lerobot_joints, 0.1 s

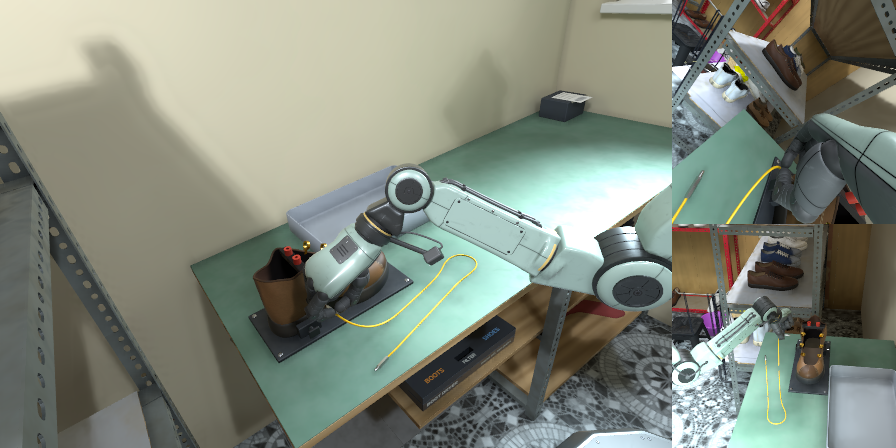R joints -13 21 96 23 -78 -51, 675 224 101, 28 -2 -96, 46 88 11, 0, tips 23 44 129, 25 66 130, 8 53 82, -13 50 73. Torso joints 638. Base. Camera 352 628 622, 48 -68 -55, -85 -50 -13
{"j1.pos": -12.9, "j2.pos": 21.3, "j3.pos": 96.4, "j4.pos": 23.2, "j5.pos": -77.9, "j6.pos": -50.5, "grip.pos": 0, "thumb_x.pos": 22.6, "thumb_y.pos": 44.5, "thumb_z.pos": 128.8, "index_x.pos": 24.8, "index_y.pos": 65.9, "index_z.pos": 130.3, "middle_x.pos": 8.2, "middle_y.pos": 52.5, "middle_z.pos": 81.7, "ring_x.pos": -13.2, "ring_y.pos": 49.9, "ring_z.pos": 72.5, "t1.pos": 638.4, "forward.pos": 0.0, "left.pos": 0.0, "turn_left.pos": 0.0}

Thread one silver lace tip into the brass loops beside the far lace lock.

{"j1.pos": -15.3, "j2.pos": 20.7, "j3.pos": 98.4, "j4.pos": 16.1, "j5.pos": -75.7, "j6.pos": -40.4, "grip.pos": 0, "thumb_x.pos": 23.0, "thumb_y.pos": 46.4, "thumb_z.pos": 128.0, "index_x.pos": 24.8, "index_y.pos": 64.7, "index_z.pos": 129.5, "middle_x.pos": 8.2, "middle_y.pos": 52.6, "middle_z.pos": 81.9, "ring_x.pos": -13.2, "ring_y.pos": 49.9, "ring_z.pos": 72.6, "t1.pos": 638.4, "forward.pos": 0.0, "left.pos": 0.0, "turn_left.pos": 0.0}
